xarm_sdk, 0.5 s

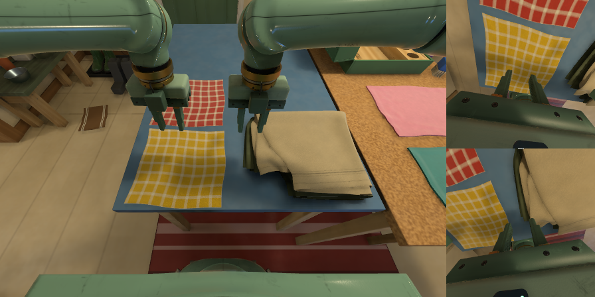R 466 -66 911, -9 0 -100, -3 -100 0, 36. L 473 126 910, -9 1 -100, -4 -100 0, 36. Base. Head 0 57. Camera 195 0 1236, 54 0 -84, 0 -100 0
right.set_servo_cartesian([465.6, -66.2, 911.5, -179.9, 5.4, -1.8])
right.set_gripper_position(279)
left.set_servo_cartesian([473.4, 125.7, 909.6, -179.8, 5.3, -2.1])
left.set_gripper_position(281)
base.move(0.0, 0.0, 0.0)
head.move(-0.1, 57.2)

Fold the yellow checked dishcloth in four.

right.set_servo_cartesian([465.0, -66.3, 911.7, -179.9, 5.4, -1.8])
left.set_servo_cartesian([472.8, 125.7, 909.8, -179.8, 5.3, -2.1])
base.move(34.9, 67.4, 0.1)
